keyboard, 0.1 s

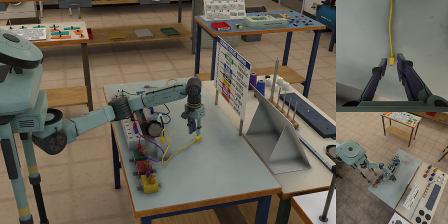R 146 993 1602, 8 99 8, -71 0 71, 26. Base. Camera 1060, 1 49 87, 100 -1 0

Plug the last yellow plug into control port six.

> d1 f6 w1
